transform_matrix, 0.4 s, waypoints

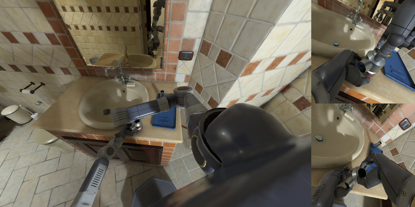R 457 -147 114, -1 -2 -100, 63 -78 1, 31, tips 16 22 124, 24 68 125, 6 69 125, -10 43 56, -22 42 51. L 458 -135 28, -11 -86 -50, -99 13 0, 33, tips 15 -13 124, 15 -78 125, 7 -45 63, -10 -43 56, -22 -42 51. Base. Head -35 48. Camera 98 -44 670, 55 -38 -75, -57 -82 0
right matrix: 0.775 0.632 -0.009 0.457 0.631 -0.775 -0.019 -0.147 -0.019 0.010 -1.000 0.114; gripper: 0.031; thumb: 0.016 0.022 0.124; index: 0.024 0.068 0.125; middle: 0.006 0.069 0.125; ring: -0.010 0.043 0.056; little: -0.022 0.042 0.051
left matrix: -0.064 -0.991 -0.114 0.458 -0.498 0.130 -0.858 -0.135 0.865 0.002 -0.502 0.028; gripper: 0.033; thumb: 0.015 -0.013 0.124; index: 0.015 -0.078 0.125; middle: 0.007 -0.045 0.063; ring: -0.010 -0.043 0.056; little: -0.022 -0.042 0.051
base: 0.000 0.000 0.000
head: -0.604 0.840

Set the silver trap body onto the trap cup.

right matrix: 0.800 0.600 -0.012 0.456 0.600 -0.800 -0.019 -0.147 -0.021 0.008 -1.000 0.113; gripper: 0.016; thumb: 0.018 0.050 0.116; index: 0.022 0.055 0.121; middle: 0.006 0.055 0.121; ring: -0.010 0.043 0.055; little: -0.021 0.042 0.051
left matrix: -0.063 -0.992 -0.112 0.459 -0.497 0.128 -0.858 -0.135 0.865 0.002 -0.501 0.028; gripper: 0.018; thumb: 0.018 -0.046 0.116; index: 0.019 -0.046 0.116; ring: -0.010 -0.044 0.056
